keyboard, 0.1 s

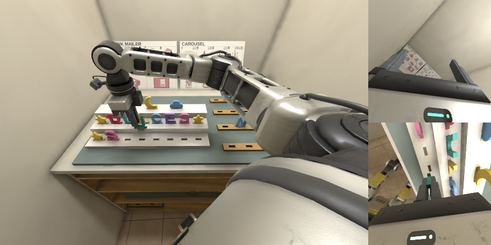R -172 299 314, 1 100 0, 0 0 100, 8. L -323 -328 195, -9 14 99, 81 -56 16, 110. Base. Head -38 44. Camera 435, 0 69 72, 100 0 0

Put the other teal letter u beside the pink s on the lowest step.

R> a19 f8 x8
